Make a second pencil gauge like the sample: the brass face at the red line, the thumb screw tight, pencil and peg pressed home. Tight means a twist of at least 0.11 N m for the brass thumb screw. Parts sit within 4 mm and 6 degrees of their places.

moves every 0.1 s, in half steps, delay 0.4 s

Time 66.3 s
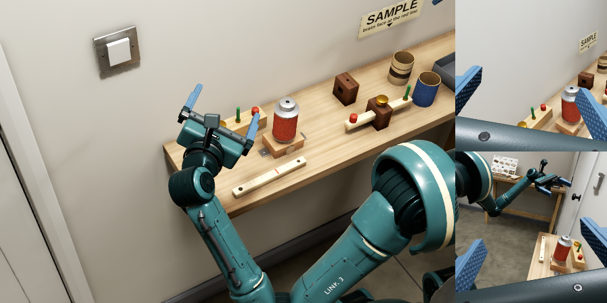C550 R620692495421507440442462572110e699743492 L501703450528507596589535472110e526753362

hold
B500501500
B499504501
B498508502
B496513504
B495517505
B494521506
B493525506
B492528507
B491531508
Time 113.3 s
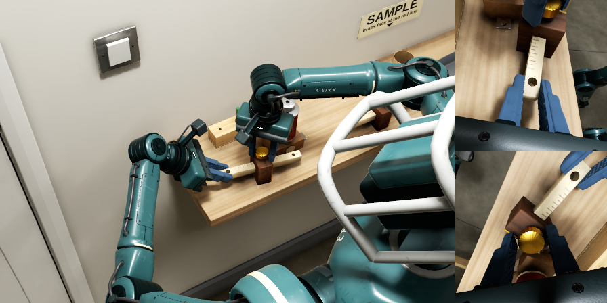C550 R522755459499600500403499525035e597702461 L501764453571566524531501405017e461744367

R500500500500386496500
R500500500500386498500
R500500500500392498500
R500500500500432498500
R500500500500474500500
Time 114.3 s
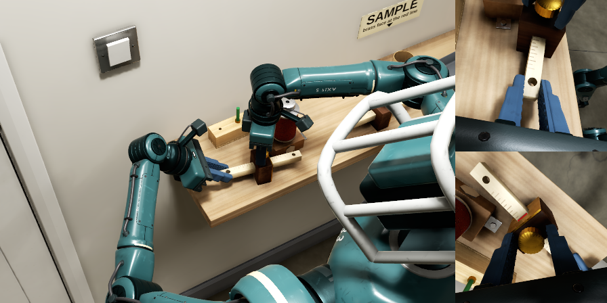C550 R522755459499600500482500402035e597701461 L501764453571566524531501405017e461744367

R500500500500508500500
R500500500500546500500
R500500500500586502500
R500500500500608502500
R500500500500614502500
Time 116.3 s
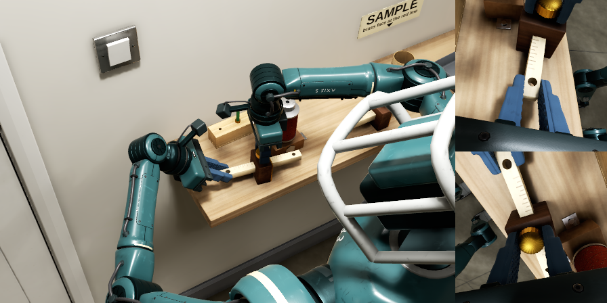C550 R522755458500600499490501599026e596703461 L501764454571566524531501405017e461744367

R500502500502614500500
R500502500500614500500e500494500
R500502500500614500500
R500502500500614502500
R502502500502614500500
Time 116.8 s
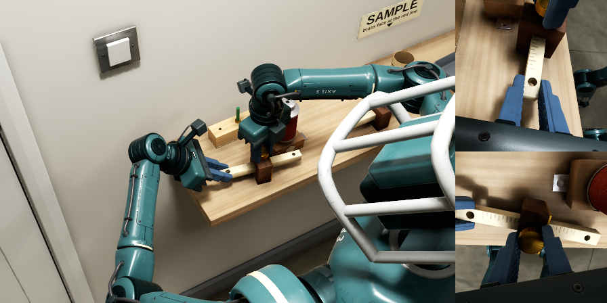C550 R522755459499600499580501560026e597704461 L501764454571566524531501405017e461744367

R502502500500614500500
R500502500500616500500
R500502500500614502500
R500500500500606502500
R500500500500568500500
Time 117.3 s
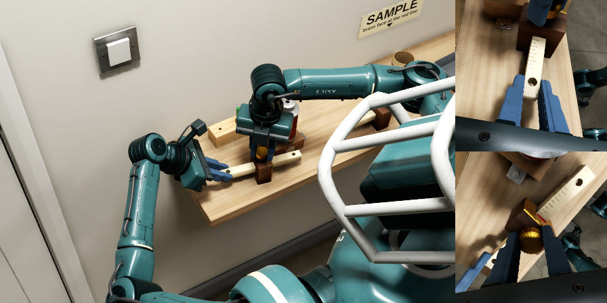C550 R522755459499600500593500464026e597704461 L502764453571566524531501405017e461744367

R500500500500528500500
hold
hold
R500500500500500500510
R500500500500500500509
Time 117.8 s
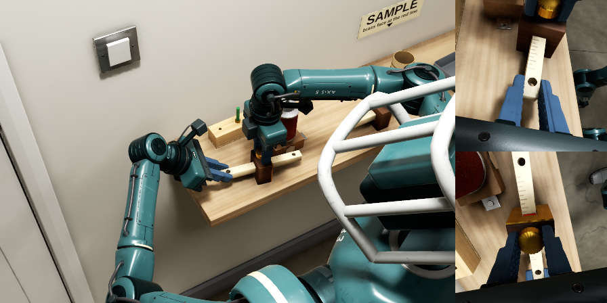C550 R522755459500600499538500407026e597705461 L502764453571566524531501405017e461744367

hold
hold
R500500500500492498500
R500500500500456498500
R498500500500416498500
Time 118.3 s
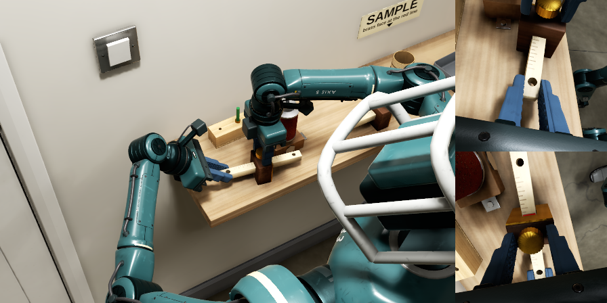C550 R522755459499600499537500407035e597705461 L501764453571566524531501405017e461744367

R500500500500394500500
R500500500500390500500
R500500500500388498500
R500500500500388498500
R500500500500388498500
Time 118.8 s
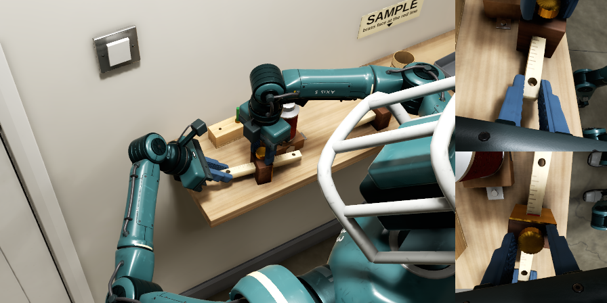C550 R522755459500600499570500429035e596705461 L501764453571566524531501405017e461744367

R500500500500390498500
R500500500500390498500
R500500500500390500500
R500500500500388500500
R500500500500388498500
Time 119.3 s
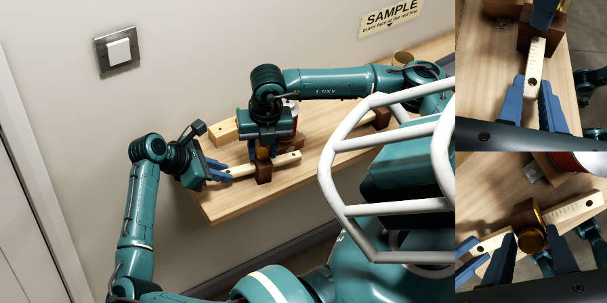C550 R522755459500600500598500520035e597704461 L501764453571566524531501405017e461744367

R500500500500388498500
R500500500500390498500
R500500500500390498500
R500500500500390498500
R500500500500388498500
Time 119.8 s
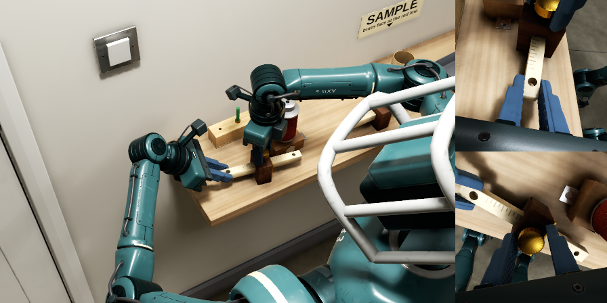C550 R522755459500600500536500593035e597703461 L501764453571566524531501405017e461744367

R500500500500388498500
R500500500500388498500
R500500500500390498500
R500500500500390498500
R500500500500388498500
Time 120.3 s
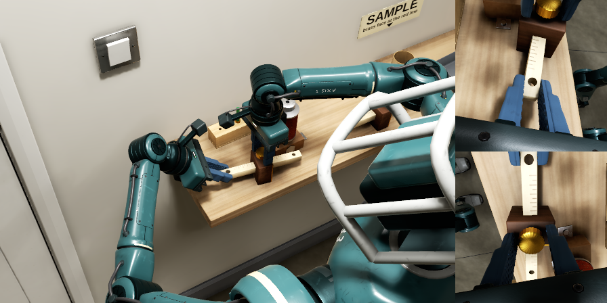C550 R522755459500600500442500581035e597702461 L501764453571566524531501405017e461744367

R500500500500388498500
R500500500500390498500
R500500500500390498500
R500500500500390498500
R500500500500390496500
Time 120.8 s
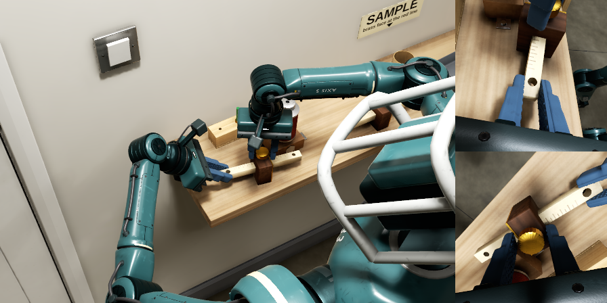C550 R522755459499600500400499495035e597702461 L501764453571566524531501405017e461744367

R500500500500396496500
R500500500500432498500
hold
R500500500500496500500
R500500500500500500496
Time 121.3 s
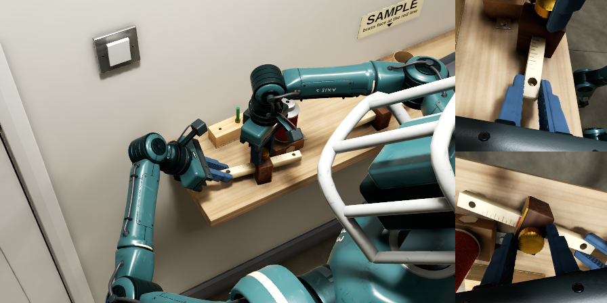C550 R522755459500600500449500414035e597701461 L501764453571566524531501405017e461744367

hold
R500500500500500500496
hold
R500500500500500500496
hold
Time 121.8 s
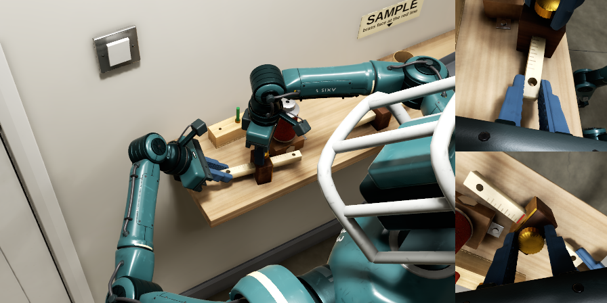C550 R522755459500600500467500405031e597701461 L501764453571566524531501405017e461744367

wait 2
R500500500500544502500
R500500500500586502500
R500500500500606502500
R500500500500606502500
R500500500500608502500
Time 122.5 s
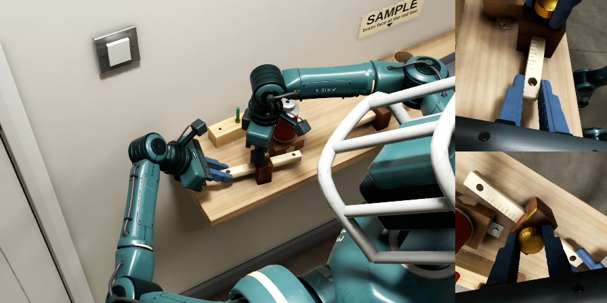C550 R522755459500600500467500405027e597701461 L501764453571566524531501405017e461744367

R500500500500608502500
R500500500500608504500
R500500500500608504500
R500500500500608504500
R498500500500608502500
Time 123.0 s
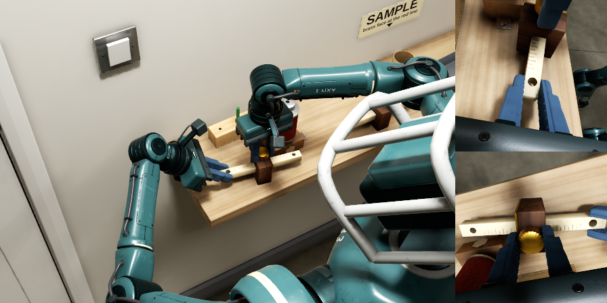C550 R522755459500600500407500463027e597702461 L502764453571566524531501405017e461744367

R498500500502608502500
R498500502502608502500
R500500502502608502500
R500500502500606502500
R500500500502608502500
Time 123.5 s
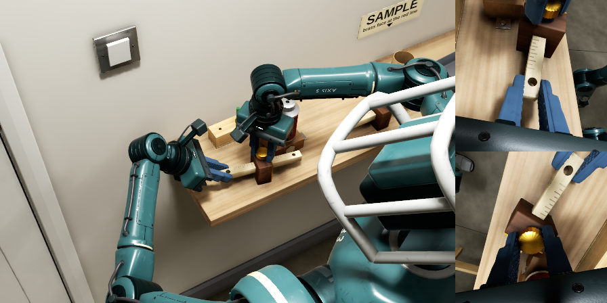C550 R522755458500600499417500556027e597703461 L501764453571566524531501405017e461744367

R500500500502608502500
R500500500502608502500
R500500502500608502500
R500500502500608502500
R500500502502602502500
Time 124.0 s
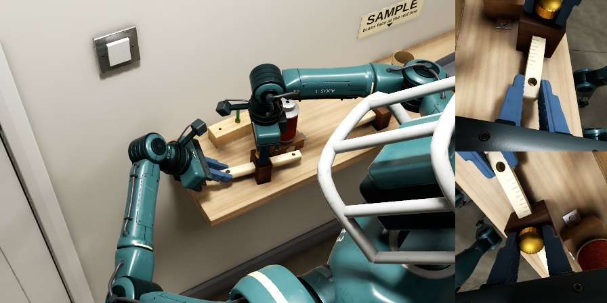C550 R522755458500600499498501600027e596703461 L501764453571566524531501405017e461744367

R500500500502568502500
hold
hold
R500500500
R500500500500500500512
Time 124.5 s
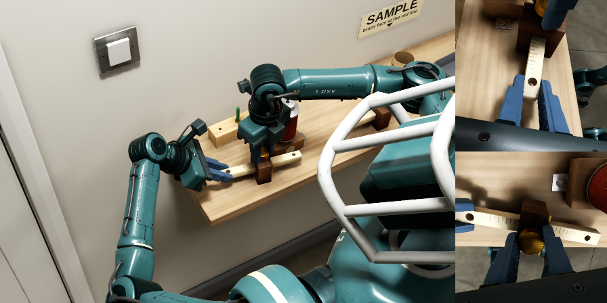C550 R522755459500600499574501567028e597704461 L502764453571566524531501405017e461744367

hold
hold
hold
R500496500
R500476500
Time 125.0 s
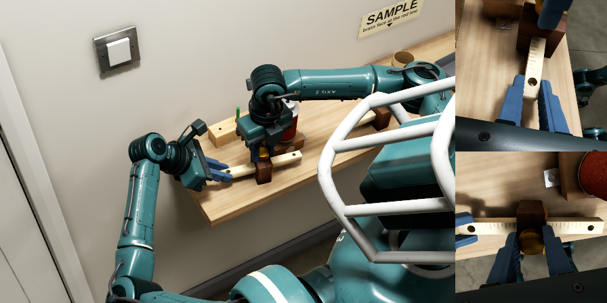C550 R522755459499600500586501550032e597705461 L502764453571566524531501405017e461744367

R498454506504500502485
R487450538516498510500
R473460572526498516500
R466468597530496517500
R462470603530496517500
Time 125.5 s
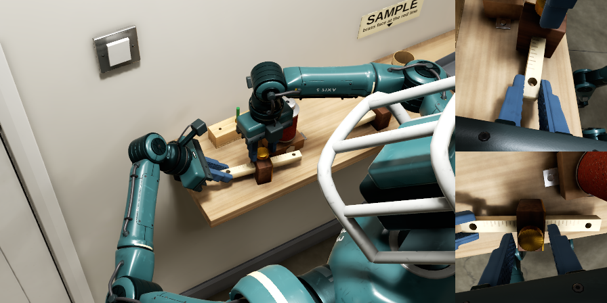C550 R522752459499600500586501550039e597704461 L502764453572566524531501405017e461744367

R458480605532496519500
R458496597530496519500
R469520569524496514500
R485536538516496510500
R494530514
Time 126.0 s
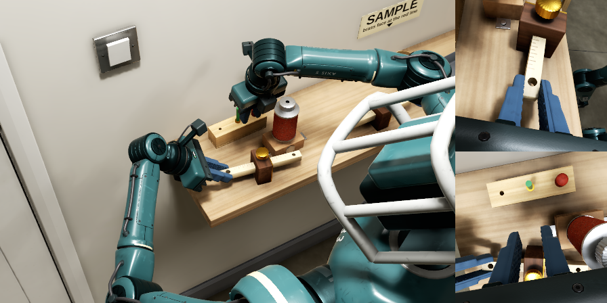C550 R514743479485596523585500552024e597698461 L501764453571566524531501405017e461744367

hold
hold
R500500500
R500502500
R498516500
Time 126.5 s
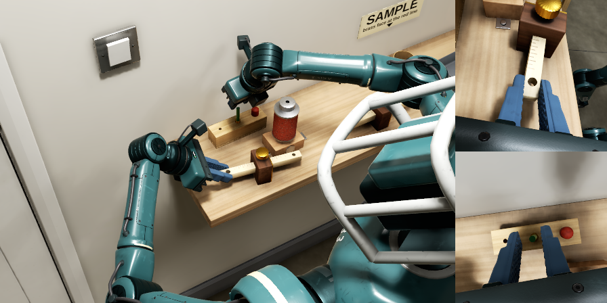C550 R509748492476590536584501555024e596701461 L501764453571566524531501405017e461744367

R498530500502502498500
R500538500
R500532500500500500500
R500520500
hold
hold
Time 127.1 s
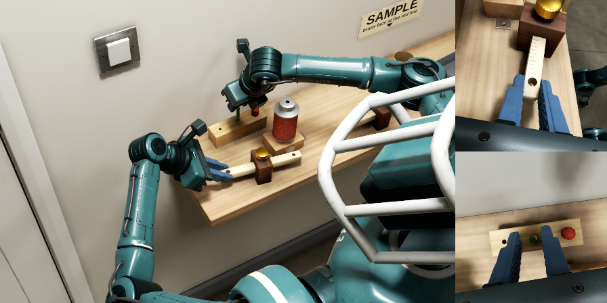C550 R509751492476590537584500554024e595702461 L501764453571566524531501405017e461744367

R500500500500500500476
hold
hold
hold
hold
